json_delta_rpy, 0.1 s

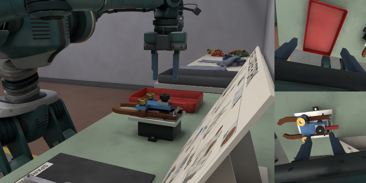R 521 -14 170, -1 0 -100, 99 11 -1, 44. L 458 299 231, 0 0 -100, 0 -100 0, 110. Base. Camera 727 -672 294, -40 89 -24, 91 40 -2

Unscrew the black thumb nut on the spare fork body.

{"right": {"position": {"x": 0.0, "y": -0.1, "z": -3.6}}}
